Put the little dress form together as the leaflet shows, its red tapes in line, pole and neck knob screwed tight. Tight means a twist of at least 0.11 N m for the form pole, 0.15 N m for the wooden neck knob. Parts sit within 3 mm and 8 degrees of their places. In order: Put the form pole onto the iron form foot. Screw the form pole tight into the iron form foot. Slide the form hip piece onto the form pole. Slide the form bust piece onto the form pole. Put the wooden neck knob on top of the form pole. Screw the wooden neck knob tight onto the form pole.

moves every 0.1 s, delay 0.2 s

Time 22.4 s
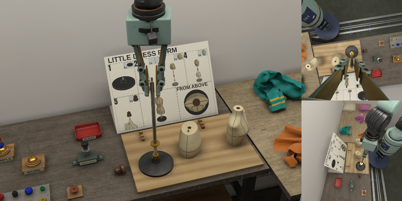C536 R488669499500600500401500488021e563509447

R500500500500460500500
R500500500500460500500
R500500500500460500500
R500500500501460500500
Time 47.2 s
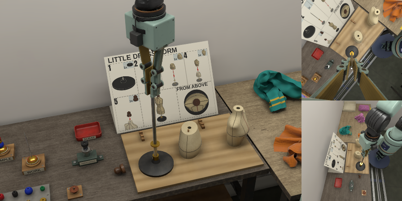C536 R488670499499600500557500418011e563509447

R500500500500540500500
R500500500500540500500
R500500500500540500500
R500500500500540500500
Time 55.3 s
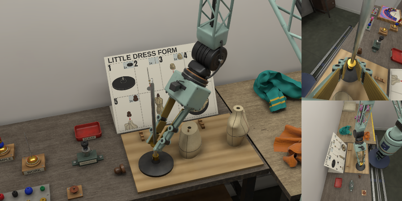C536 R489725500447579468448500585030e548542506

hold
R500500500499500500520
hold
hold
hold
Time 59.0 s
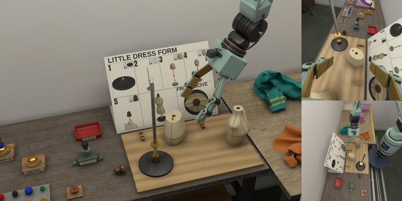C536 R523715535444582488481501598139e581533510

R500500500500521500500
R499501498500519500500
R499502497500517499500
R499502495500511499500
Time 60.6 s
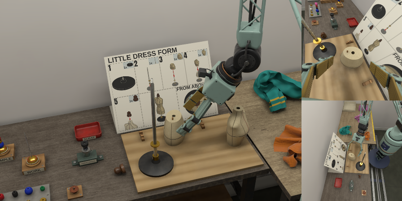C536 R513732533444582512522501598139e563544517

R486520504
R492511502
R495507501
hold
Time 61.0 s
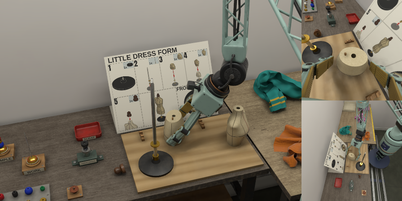C536 R506742534444582512522500598139e554554523

R500500500
hold
R500500500500500500460
R500500500500500500460
R500500500500500500460
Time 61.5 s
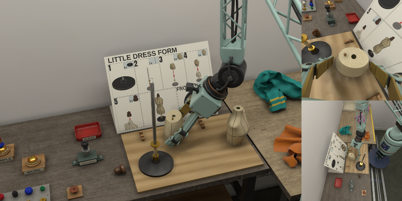C536 R505742535444582513522500598139e553555523

R500500500500500500460
R500500500500500500460
R500500500500500500490
R500500500500500500490
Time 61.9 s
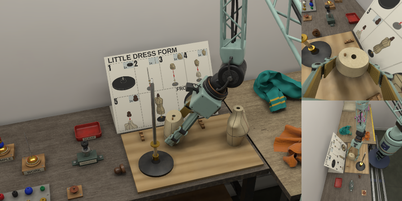C536 R505742535444582513522500598110e553555523

R500500500500500500490
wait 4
R500491500
R500479500
R499463497500497500500
R497452494500493500500
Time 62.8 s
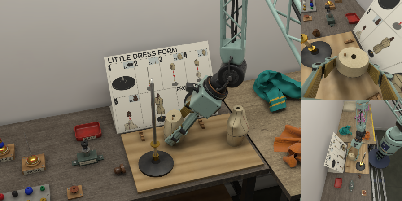C536 R505740535444582513522500597110e555551520

R495452491499489500500
R494459491499486500500
R494465491499484501500
R495465490500484501500
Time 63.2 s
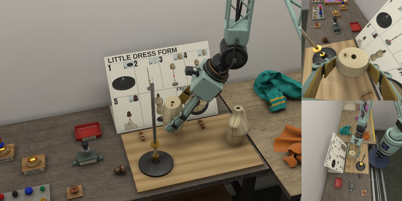C536 R503719531443582505508500600110e563534504

R495465490500484501500
R494464490499483501500
R495462489499482501500
R494460488499481501500
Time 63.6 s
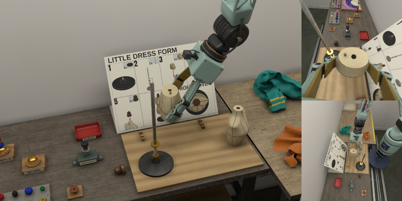C536 R502705527444582493487499599110e570525494

R493456487499479501500
R492452486499477501500
R492448484498476501500
R492447484498475501500
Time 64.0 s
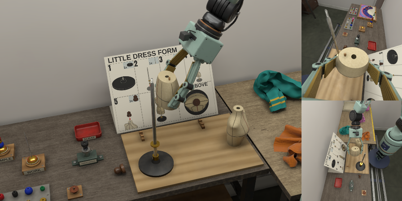C536 R499687522448582477459499591110e574518483

R492447484498475501500
R492447484498475501500
R492448483498475501500
R489451479498476501500
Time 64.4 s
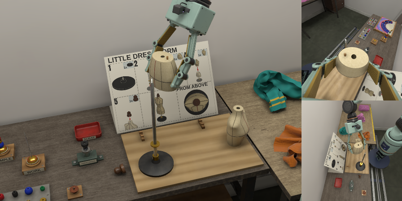C536 R496664516460583460429500570110e575513473

R486460474498478501500
R483483468497485500500
R484503469497491501500
R490512481
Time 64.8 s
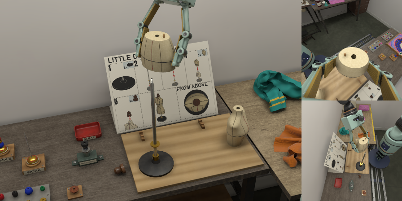C536 R492645506476583450410500543110e571512467

R497511494
R500507500
hold
hold
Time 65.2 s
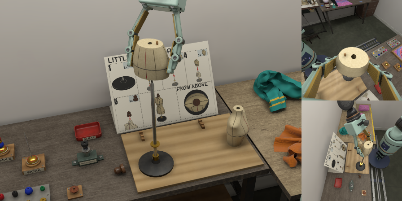C536 R488649499478582447408500539110e568513468

hold
hold
R500502499
R500504499
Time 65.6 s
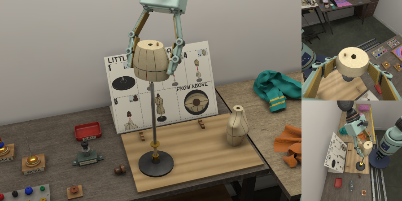C536 R488649499478582447408500539110e568513468

R499507500
R499510500
R500513500
R500515500
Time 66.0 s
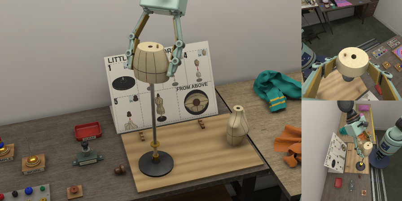C536 R488652499478582447408500539110e567514469

R500518500
R500522500501500499500
R501531500
R500539500
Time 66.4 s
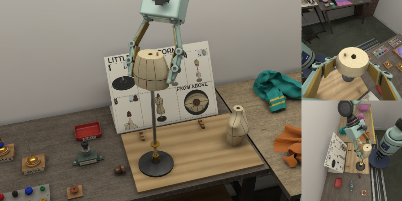C536 R488659499478581446408500539110e564516473

R500544500
R500544500
R500544500
R500545500
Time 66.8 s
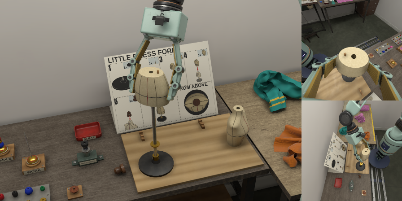C536 R488679499478581446408501538110e556523482

R500544500
R501544500
R500544500
R500543500
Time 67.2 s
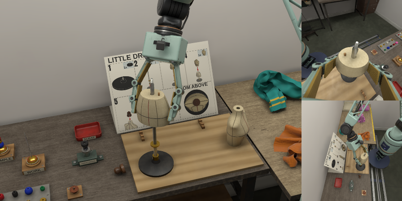C536 R488699499478581446408501538110e548533492

R500537500
R501529500
R500517500
R500507500
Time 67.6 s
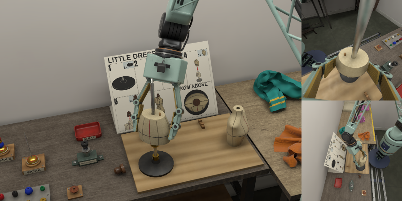C536 R488714499478581446408501538110e541542501

R500501500
hold
hold
R500500500500500500529
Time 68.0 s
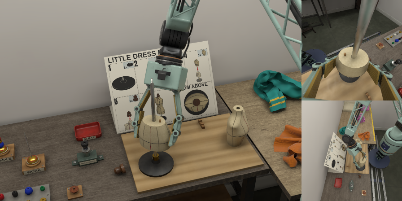C536 R488718499478582447408500539110e540543501

hold
hold
hold
hold
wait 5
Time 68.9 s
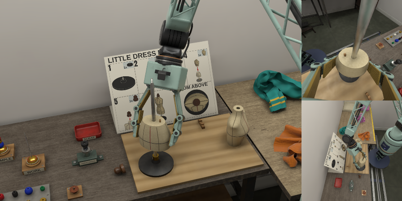C536 R488718499478582447408500539136e540543501

R501499501
R502492505
R505482511
R510469520
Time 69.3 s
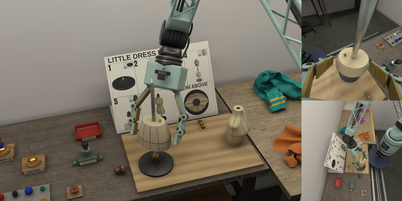C536 R488717499478582447408500539139e541542501

R515461526
R525462528500500499500
R534470527502500498467
R544483524505500497500
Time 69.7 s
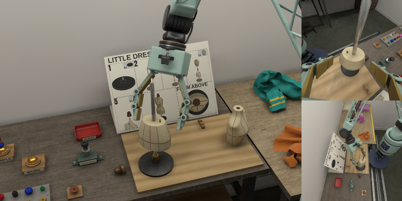C536 R493703508478582448408500539139e552534498

R551494518508500496500
R555503514510500495500
R556507513511500493500
R556509512511501493500
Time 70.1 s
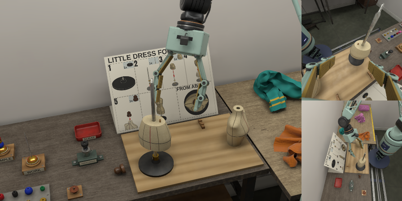C536 R513697518480587456408499540115e566527495

R556509512511500493500
R557508512511500492500
R556508512511500492500
R556508512511500492500
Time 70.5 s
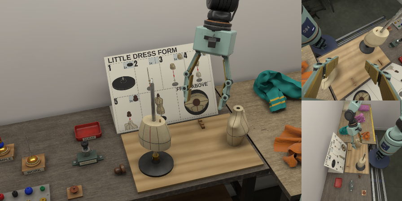C536 R537700524484594470409498542106e578521491

R553508511509500493500
R541507508
R528505505502499496500
R514503503
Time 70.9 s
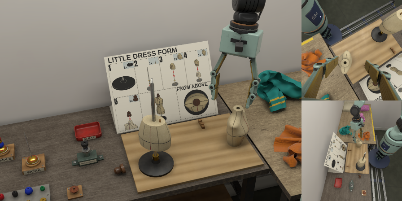C536 R560704530489598482410498543106e588518489

R504501501501500497500
hold
hold
R500508498
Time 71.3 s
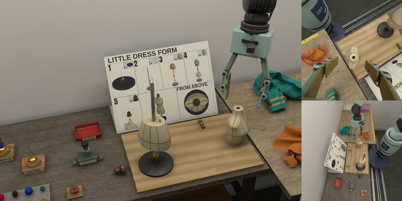C536 R565704531492598484410499543106e589518490

R499517497
R498531495500499499500
R497541493
R496546493501500499500
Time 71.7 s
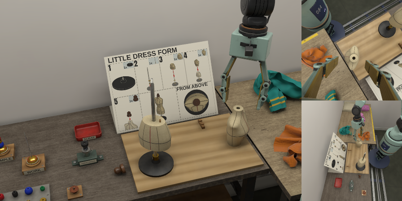C536 R565709530493598484409500542106e586522495

R497544493
R498534494
R499523496
R499512497
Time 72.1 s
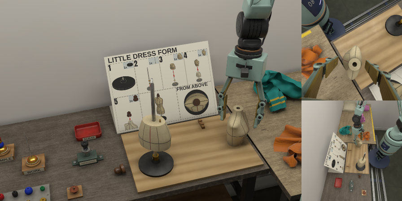C536 R564729527494598483409502542106e579533510

R499507499
R500503500
hold
R500500500
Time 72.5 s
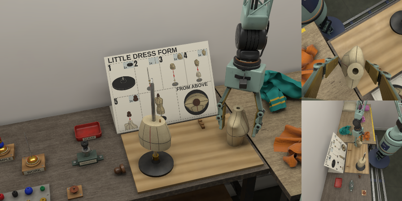C536 R563734526494599484409501542106e577536513

R500500500500500500460
R500500500500500500460
R500500500500500500460
hold
R500500500500500500460
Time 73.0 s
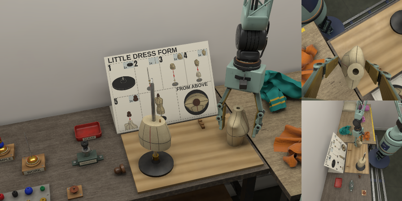C536 R563734526494599484409501542102e577536513

R500500500500500500460
R500500500500500500490
R500500500500500500490
R500500500500500500490
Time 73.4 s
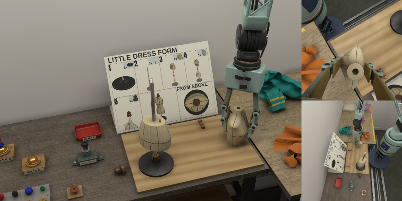C536 R563734526494599484409501542075e577536513

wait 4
R500491500
R499480500
R493465497500502500500
R486455495500505500500
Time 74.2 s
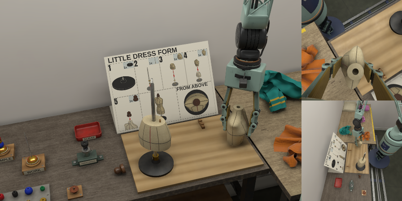C536 R563730526494599485409501542075e578533509

R477453491499511500500
R470456489499516501500
R466459488499519501500
R466457487499521502500
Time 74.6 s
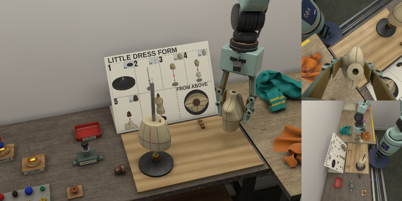C536 R554711523492599487417501556075e579520489

R466458488499522502500
R467458488499522502500
R466458488499522502500
R466458488498523502500
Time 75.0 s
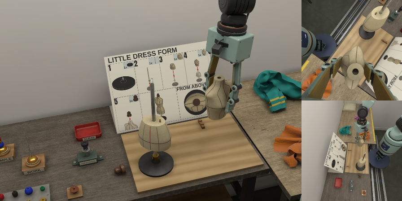C536 R540693517489599491439501580075e581510468

R465458488499523502500
R465458489499522502500
R466458488499522502500
R466458489499522503500
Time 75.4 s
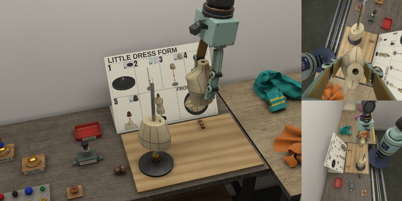C536 R525674511486599496470500595075e585504450

R466458488499522503500
R466457487499522502500
R466458488499522502500
R466459488499521502500
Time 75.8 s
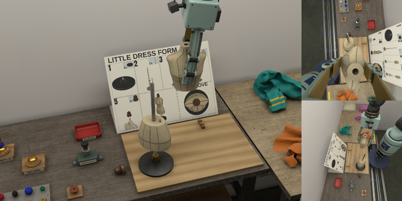C536 R511655506484599501504499600075e589501437

R465460488499519502500
R464464488499517502500
R464482488499512502500
R468502489499506502500
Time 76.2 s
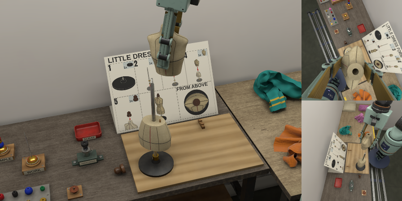C536 R496638500485599506534499594075e591500430

R479513494
R493512497
R500507500
R501503501499500501500
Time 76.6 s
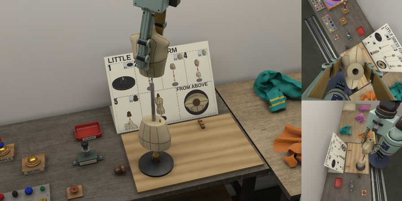C536 R487641497485599506539500592075e585501432

hold
hold
R500502499
R500504499
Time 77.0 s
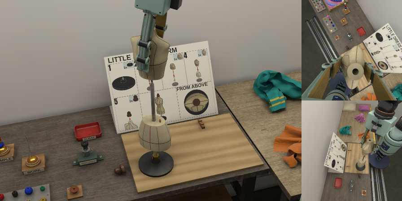C536 R487641497484599505539501592075e585501433

R500507500
R500510500
R500513500
R500515500
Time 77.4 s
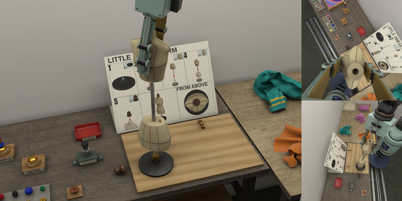C536 R487645497484599505539501592075e584501433

R500517500
R500521500
R500530500
R500540500
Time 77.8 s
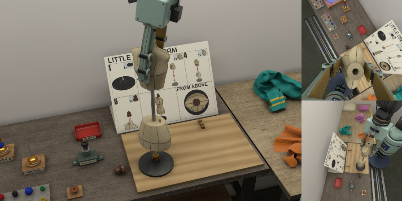C536 R487654497484599505539501592075e580502436

R500546500
R501544500
R500540500
R500534500
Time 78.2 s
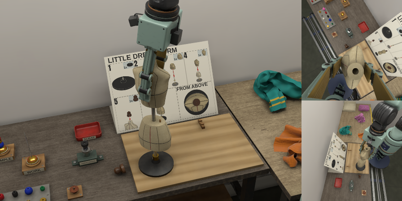C536 R487672497484599505539501592075e570506443

R500522500
R500512500
R501506499
R500507500500499499500
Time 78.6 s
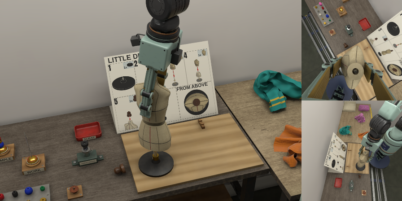C536 R487682497484599506539501592075e563509448

R500505500
R500502500
R500501500
hold
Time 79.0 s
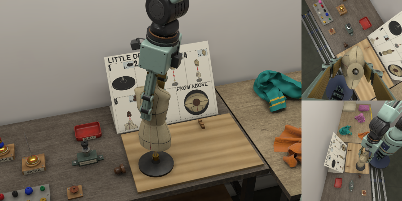C536 R487685497484599505538501592075e561510449

hold
R500500500
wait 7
R500500500500500500531
hold
hold
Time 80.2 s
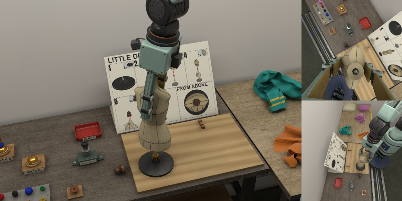C536 R487685497484599505538501592075e561510449

hold
hold
hold
R500498500
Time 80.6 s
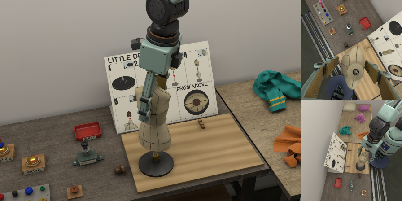C536 R487685497484599505538501592106e561510449

R502491499
R504481499
R506466498
R507454497
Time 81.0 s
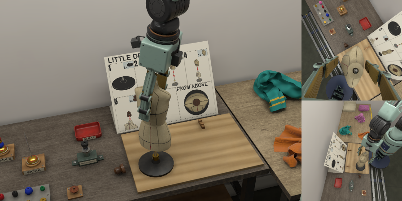C536 R488681497484599506538501592106e565508447

R505447496
R498449496500498499460
R482459496499489499460
R469470495499480499460
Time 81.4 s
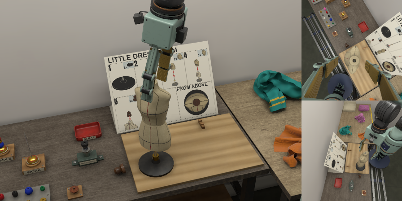C536 R490659495484598506537501593106e579502437

R464486497498472499460
R466497496498466500462
R468504498498464501500
R470508497498463501500
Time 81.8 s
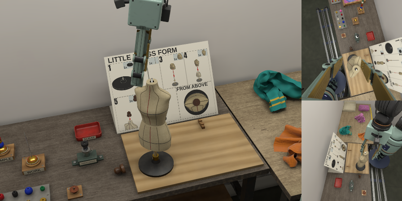C536 R476651493485599498499501600059e573504439

R472515498498463502500
R476520498498462502500
R482524498498462502500
R486528498499463501500
